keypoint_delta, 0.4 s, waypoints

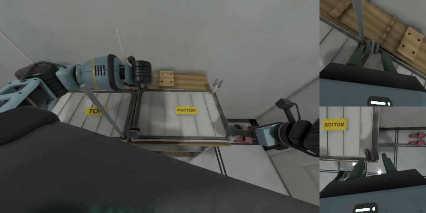R 334 394 167, -10 88 46, 98 0 22, 52. L -104 395 432, -20 78 60, 95 0 32, 52. Base. Head 17 54. Camera 523, 0 81 58, 100 0 0

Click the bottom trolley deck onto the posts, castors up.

R494545521499501499499502499 L489538529502501499502502499 B500500500 E500500
